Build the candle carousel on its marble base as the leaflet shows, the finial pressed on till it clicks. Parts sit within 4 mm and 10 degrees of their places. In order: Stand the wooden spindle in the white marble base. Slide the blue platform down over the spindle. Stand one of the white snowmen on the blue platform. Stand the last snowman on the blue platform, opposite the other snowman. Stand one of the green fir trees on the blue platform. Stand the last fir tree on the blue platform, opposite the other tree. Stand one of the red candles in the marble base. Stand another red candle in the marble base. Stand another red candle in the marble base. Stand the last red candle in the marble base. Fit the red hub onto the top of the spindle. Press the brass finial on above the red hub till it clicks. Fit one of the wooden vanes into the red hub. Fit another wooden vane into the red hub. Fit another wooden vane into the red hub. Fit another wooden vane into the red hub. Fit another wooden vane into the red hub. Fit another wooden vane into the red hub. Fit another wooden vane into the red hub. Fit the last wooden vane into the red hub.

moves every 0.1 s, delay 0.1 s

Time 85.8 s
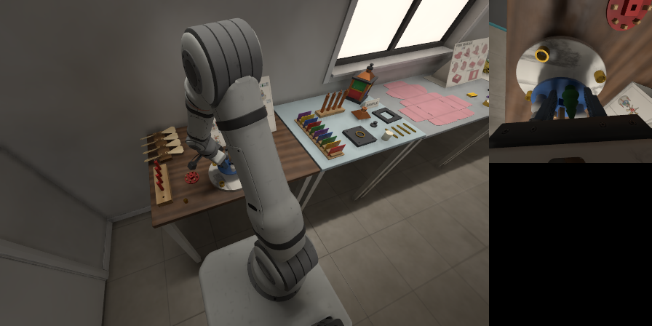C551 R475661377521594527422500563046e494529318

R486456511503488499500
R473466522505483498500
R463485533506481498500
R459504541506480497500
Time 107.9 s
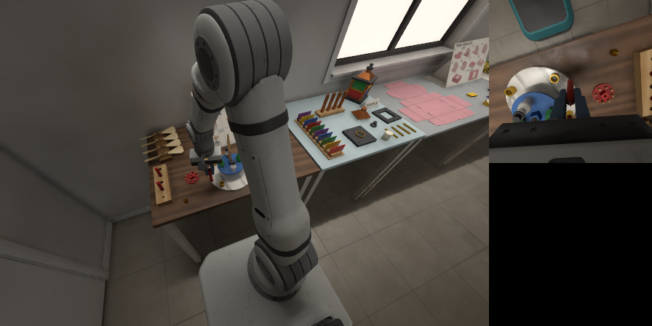C551 R468654359498600501401498486013e501523310

R513504501
R504501501
hold
hold
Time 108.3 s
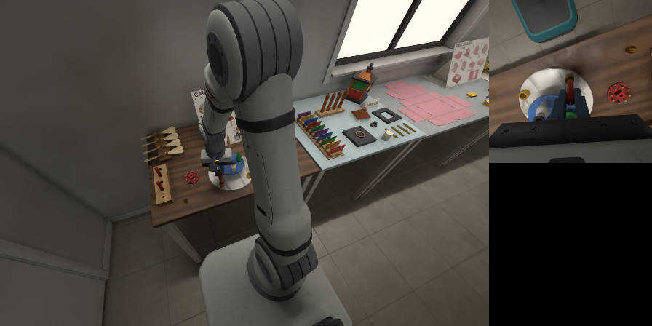C551 R475656360499600501401499489013e504523311

R501504500
R501509500
R501509501
R500506501
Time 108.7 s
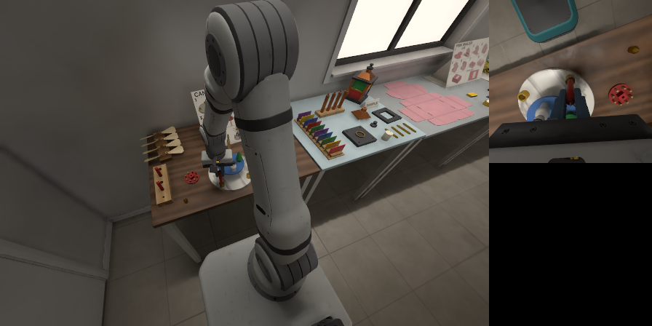C551 R475658360499600501401499489013e503523312

R500506500
R500508499
R500511500
R500510500
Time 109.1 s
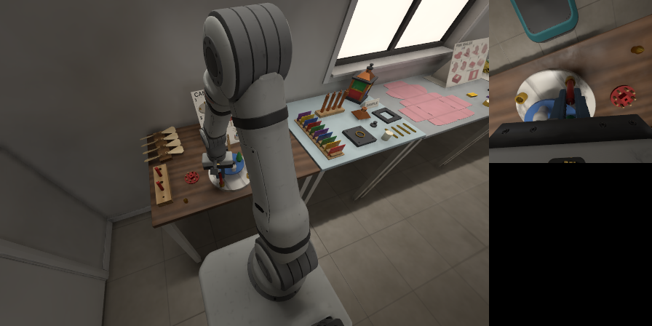C551 R475661360499600501401499489013e502525315

R500506500
hold
hold
R500502500500500500517
hold
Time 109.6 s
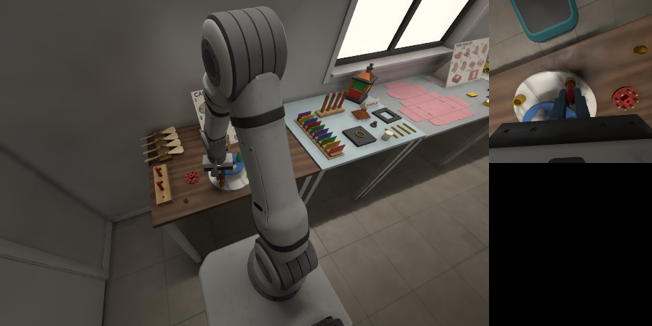C551 R475663360499600501401499489013e501526317

hold
hold
hold
hold
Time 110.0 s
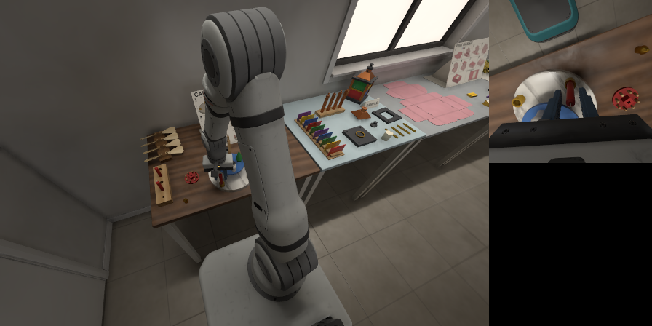C551 R475664360499600501401499489030e501526317

R500491500
R500476500
R493468501500498500500
R480472504500493500500
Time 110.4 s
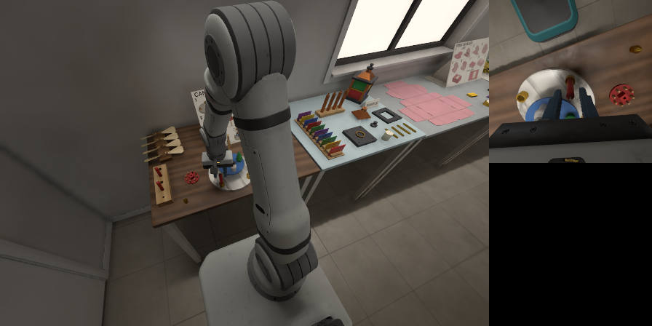C551 R475657360499600501401499489030e503524314

R467480506500490499500
R459487504500489499500
R453492500500489500500
R447496498499489500500
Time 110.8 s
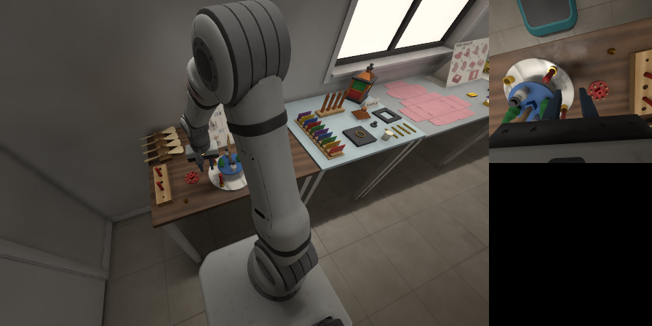C551 R460649362500600501403500474030e500523309

R443499496499488500500
R443502493500488500500
R444505489500488501500
R445508488500488501500
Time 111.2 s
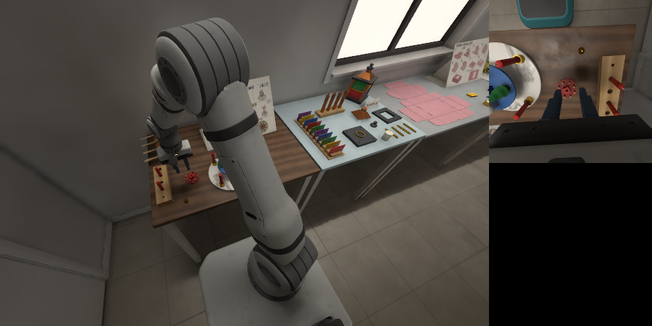C551 R436649359500600500409500458030e488528311

R450510488500489500500
R457511489500490500500
R467510490500492501500
R477509493500494501500
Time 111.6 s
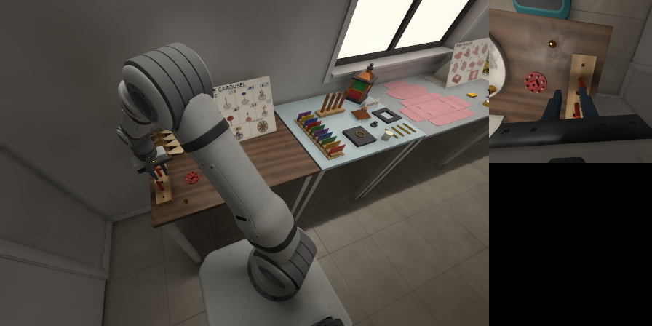C551 R415654354501600500417501444030e475535312

R487507496500495501500
hold
hold
hold
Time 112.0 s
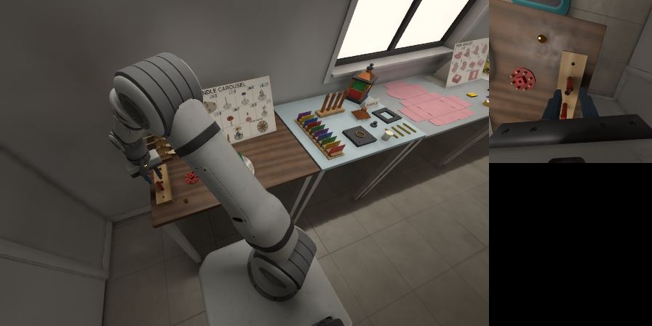C551 R410656352500600500421500439030e470538312

R500500500
R500502500
R500510500
R500519500499500500500
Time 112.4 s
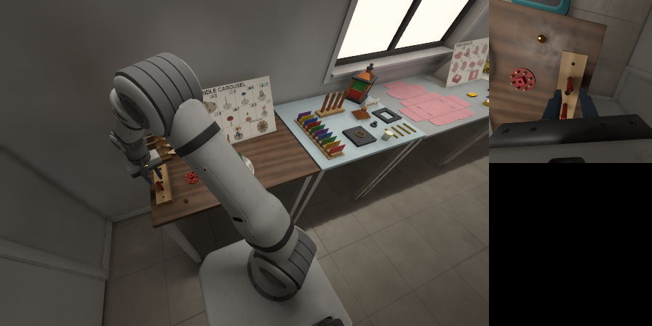C551 R410657352499600500420500439030e470538312

R500522501
R500519501
R500514500
R500510499
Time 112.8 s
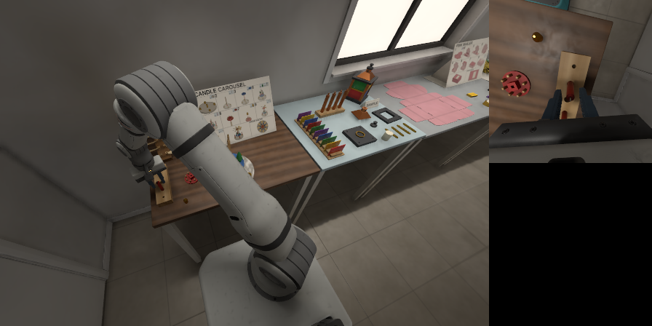C551 R411666352500600499420499439030e467542315

R500505499
R500501500
R500500500
hold
R500500500500500500479
hold
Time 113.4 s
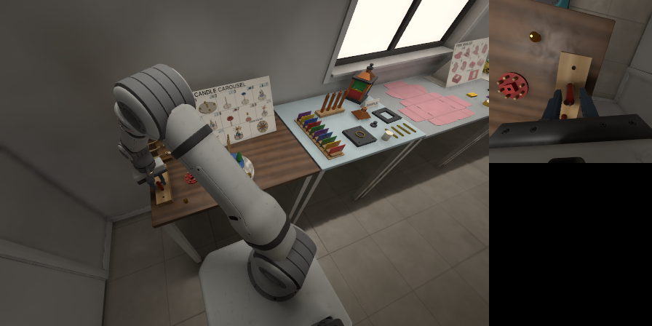C551 R411668352500600499420499439030e466543315

hold
hold
hold
hold
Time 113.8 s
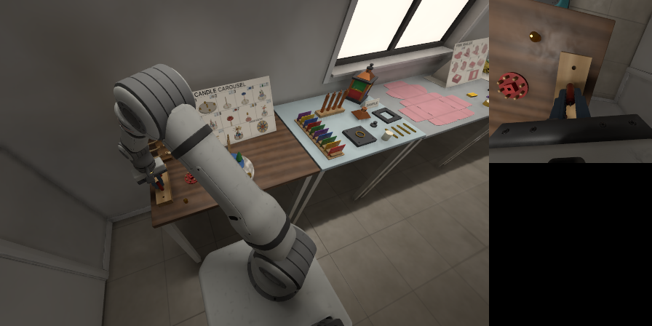C551 R411668352500600499420499439013e466543315

R500498500500500500495
R500490500
R500482500
R501478500
R503478500
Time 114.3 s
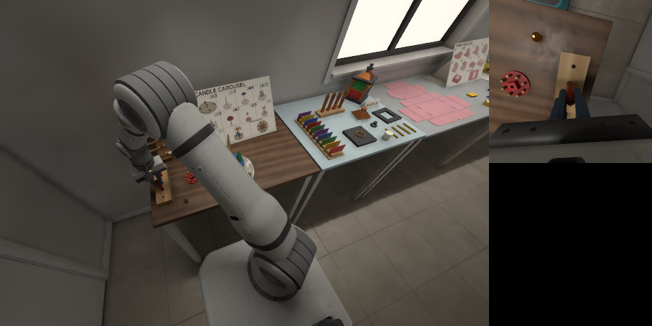C551 R410664352499600499420499439013e467541314

R517475502
R534473504
R547473505
R553475504
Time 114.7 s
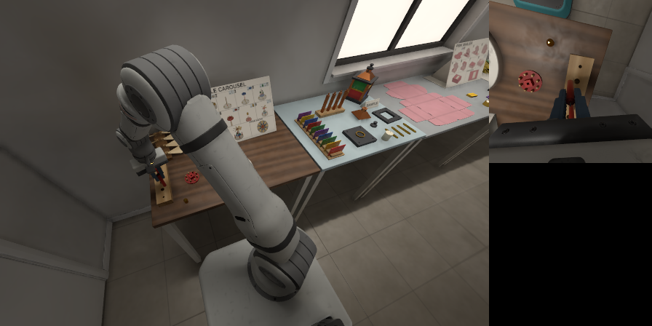C551 R418653353499600499421499439013e476534311

R555476503
R557477502
R558480501500498499500
R559483501500495499500
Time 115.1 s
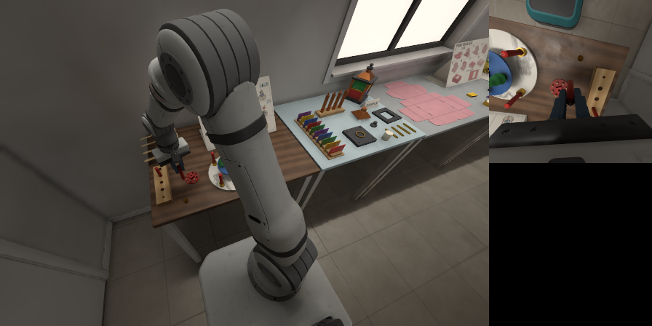C551 R441643355499600499421499439013e493524306

R560487502500489499500
R560490504500483499500
R560495507500480499500
R560500510500480499500
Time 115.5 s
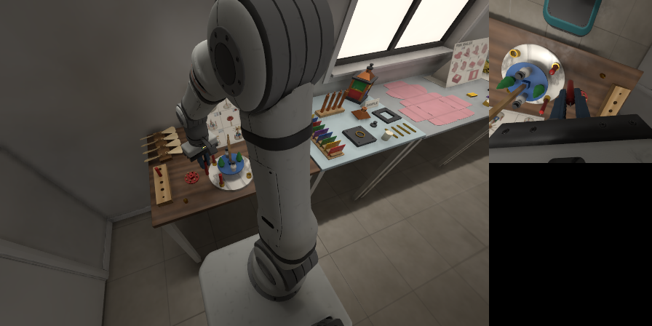C551 R467636356499600500431499428013e508518298

R559507515500480499500
R555514519501480499500
R549523522501480499500
R541529523501481499500
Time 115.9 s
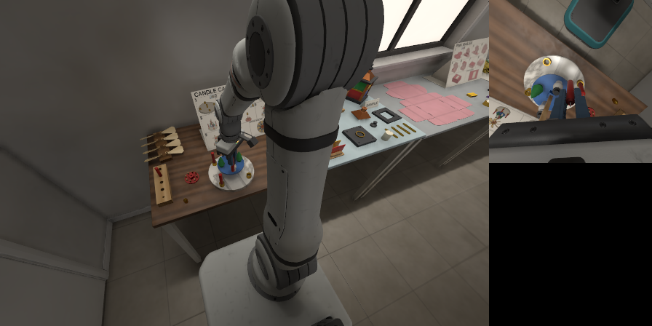C551 R491639363498600500455499411013e516517299

R529531520500483499500
R518529514500486499500
R509523508501491499500
R504515503501494500500
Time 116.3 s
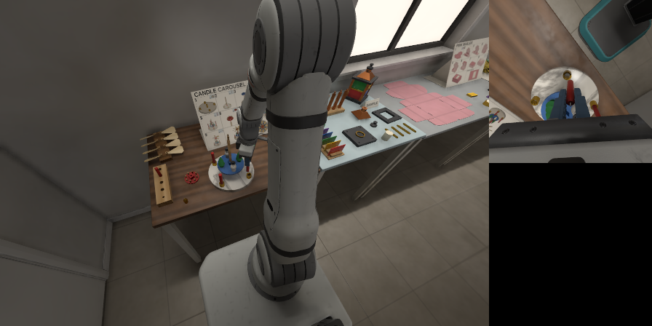C551 R505651370499600500478499402013e517521312

R501508500
hold
hold
hold
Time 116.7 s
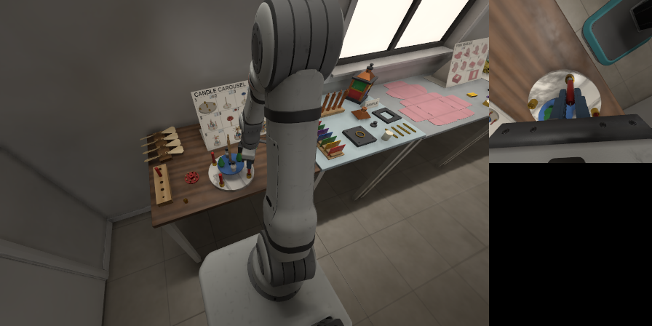C551 R506656371499600501484500401013e517522316

R500504501500500499500
R500509502499500498500
R499509502
R500506501
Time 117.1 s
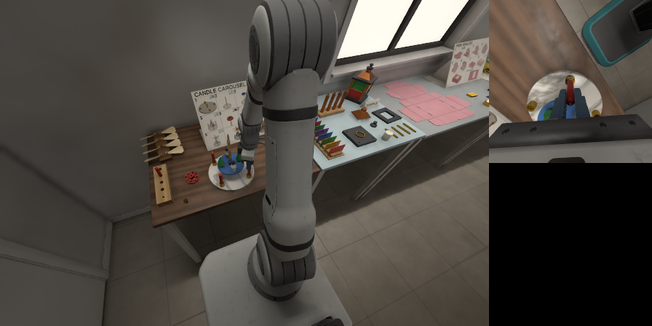C551 R506658372501600500484500401013e516523318

R500506500
R500508500
R500510500
R500510500
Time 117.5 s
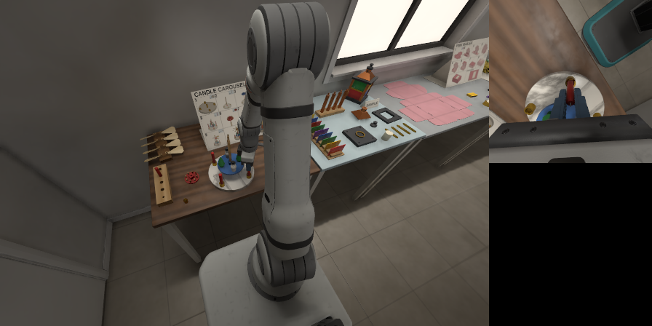C551 R505661372501600499484500401013e516525321

R500507500
hold
hold
R500501500500500500517
hold
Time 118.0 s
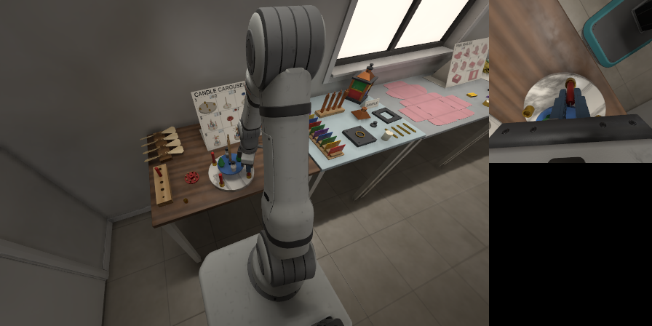C551 R505663372501600500484500401013e515526323

hold
hold
hold
hold
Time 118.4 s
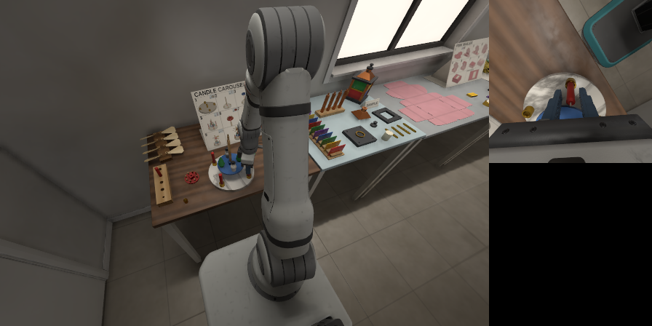C551 R505664372501600499484500401030e515526323

R500491500
R500477500
R498462498500498500500
R493452496500495500500
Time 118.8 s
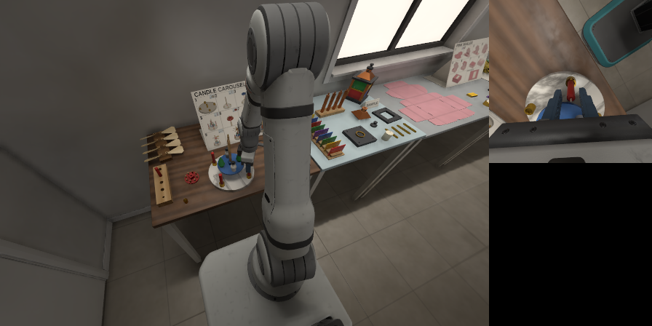C551 R505659372501600500484500401030e516524319

R485452494500494500500
R475460490500493500500
R466473490500493500500
R459485491500493500500
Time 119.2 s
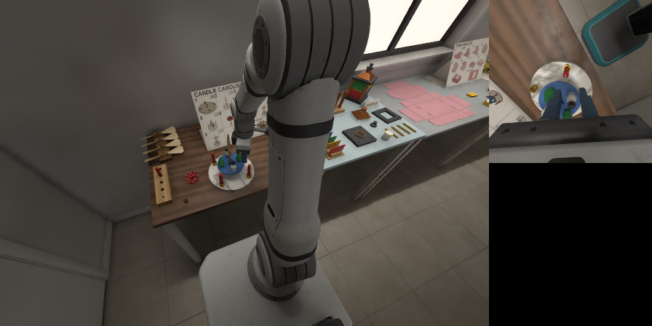C551 R499640369501600500492500400030e517518303

R452496493499492500500
R444505496499492501500
R438511500500492501500
R437515504500491501500
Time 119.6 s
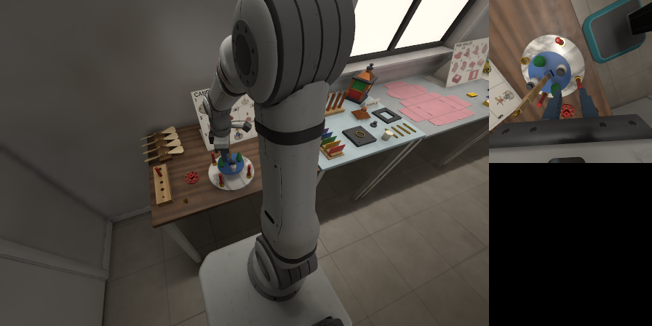C551 R479637366501600500504500400030e511518302

R437517506500491501500
R438518507500492501500
R438518506500492501500
R437517506500493501500
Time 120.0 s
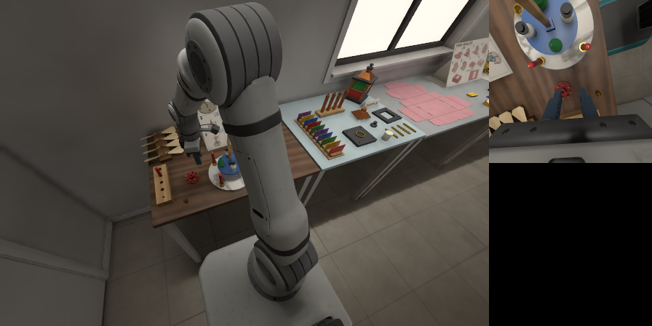C551 R452643368501600500517500401030e496525311

R437517506500493501500
R437516506500492501500
R440515505500492501500
R445514504500493500500
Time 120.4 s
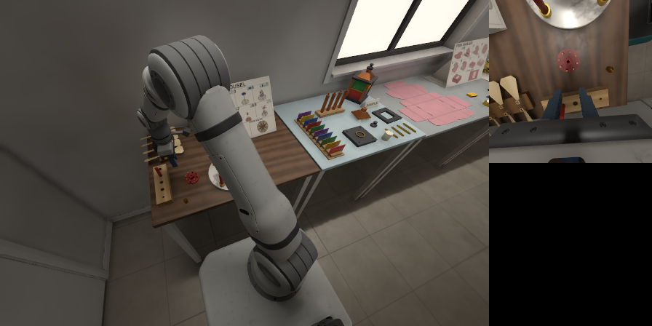C551 R425650370501600500528500404030e479536318

R455513503500494501500
R468510502500495501500
R482506501501497501500
R492503501
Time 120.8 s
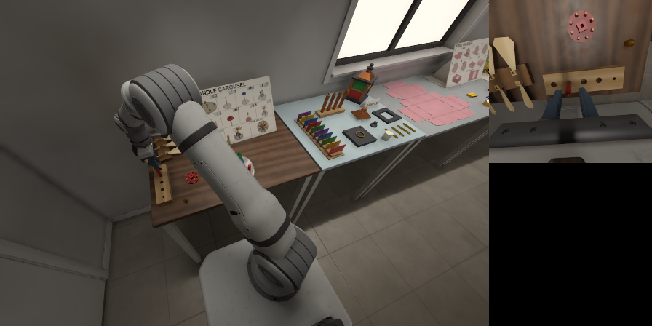C551 R405655370501600500537499407030e467547322

R498501500
hold
hold
R500510500499499500500
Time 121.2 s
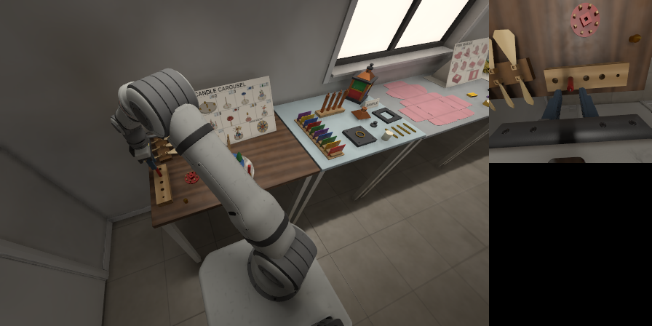C551 R403656371500600501537501407030e465548322

R500520500499499501500
R500523501
R500518500
R500514499
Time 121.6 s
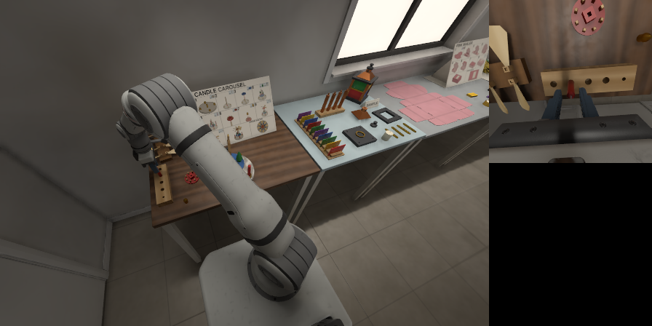C551 R403664371499600500538500408030e464551324

R500511500
R501506500
hold
hold
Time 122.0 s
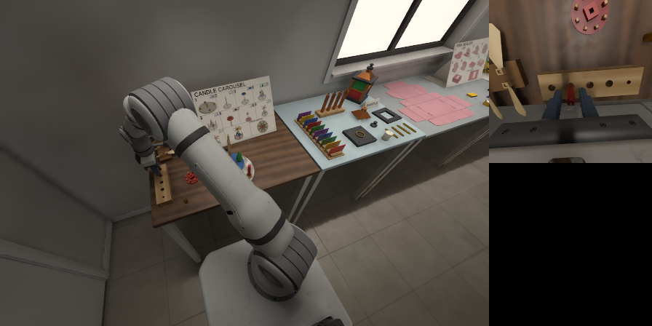C551 R403668371499600500538500408030e462553325

hold
R499500500500500500479
hold
hold
hold
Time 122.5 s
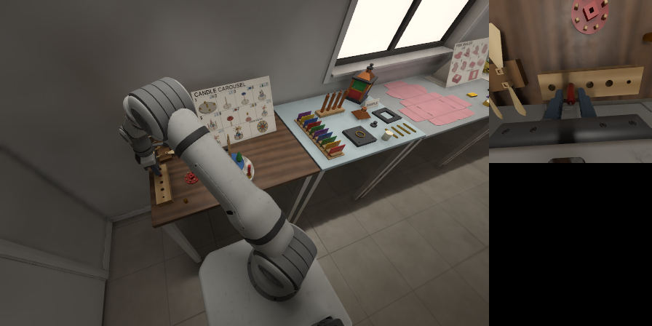C551 R403668371499600500538500408021e462553325

hold
hold
R501498500500500500495
R501490500
R500482500
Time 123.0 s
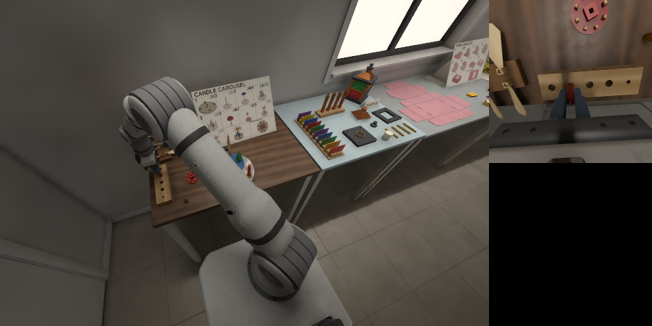C551 R403667371499600500538500408013e462553325

R500478500
R502479503
R513485518
R525492536500499500500
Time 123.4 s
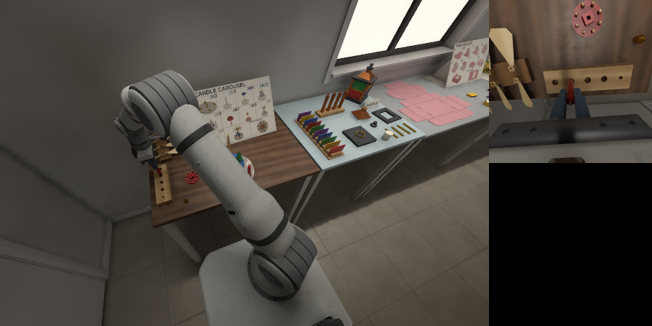C551 R404658372499600500538500408013e465549323

R535497548499493500500
R539498551500485499500
R541498549501478500500
R543497547501474500500
